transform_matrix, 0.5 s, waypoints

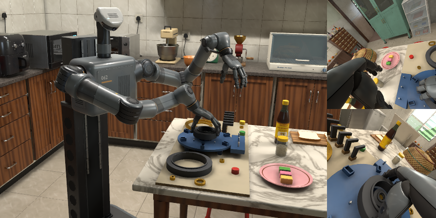R 419 310 89, 0 3 -100, 78 62 1, 96, tips 16 -14 121, 30 112 121, 6 112 123, -18 106 122. L 481 412 322, 0 0 -100, -97 26 0, 96, tips 17 13 122, 29 -106 123, 6 -107 125, -18 -107 121. Base. Camera 1292 -1014 681, -62 72 -29, 75 66 2
right matrix: -0.621 0.784 -0.005 0.419 0.783 0.621 0.028 0.310 0.025 0.014 -1.000 0.089; gripper: 0.096; thumb: 0.016 -0.014 0.121; index: 0.030 0.112 0.121; middle: 0.006 0.112 0.123; ring: -0.018 0.106 0.122
left matrix: -0.255 -0.967 0.002 0.481 -0.967 0.255 -0.004 0.412 0.003 -0.003 -1.000 0.322; gripper: 0.096; thumb: 0.017 0.013 0.122; index: 0.029 -0.106 0.123; middle: 0.006 -0.107 0.125; ring: -0.018 -0.107 0.121
base: 0.000 0.000 0.000

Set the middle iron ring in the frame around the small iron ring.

right matrix: -0.622 0.783 0.014 0.419 0.783 0.621 0.026 0.312 0.011 0.027 -1.000 0.081; gripper: 0.094; thumb: 0.015 0.010 0.124; index: 0.028 0.081 0.127; middle: 0.006 0.096 0.125; ring: -0.017 0.094 0.124
left matrix: -0.255 -0.967 0.003 0.481 -0.967 0.255 -0.003 0.412 0.002 -0.003 -1.000 0.322
